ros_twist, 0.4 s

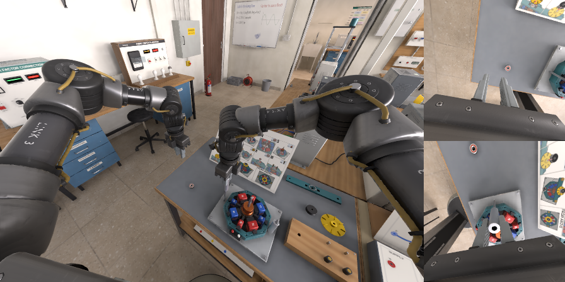R 481 22 193, 0 -1 -100, 92 -40 0, 21. L 581 261 196, 0 0 -100, -41 -91 0, 24. Base. Camera 134 17 691, 75 15 -65, 19 -98 0

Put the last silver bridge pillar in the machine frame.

right_twist: {linear: {x: -0.001, y: -0.001, z: -0.091}, angular: {x: 0.00, y: 0.00, z: 0.00}}
right_gripper: {position: 0.000}
left_twist: {linear: {x: 0.000, y: 0.000, z: 0.000}, angular: {x: 0.00, y: 0.00, z: 0.00}}
left_gripper: {position: 0.024}
cmd_vel: {linear: {x: 0.000, y: 0.000}, angular: {z: 0.000}}
